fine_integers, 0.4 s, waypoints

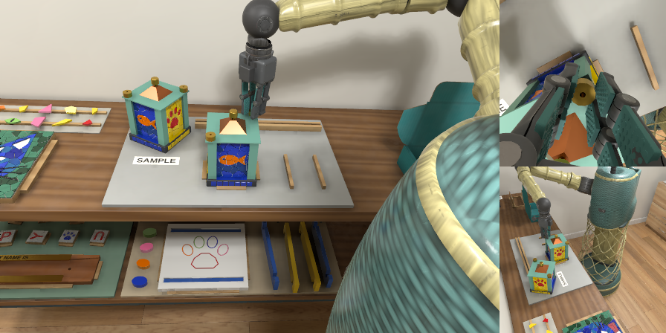R 670 -233 1037, 0 0 -100, -99 -10 0, 20. Camera 102 356 1512, 53 -56 -64, -68 -73 7
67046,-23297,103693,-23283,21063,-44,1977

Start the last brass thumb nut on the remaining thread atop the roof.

67052,-23364,103485,-12404,28855,-38,0
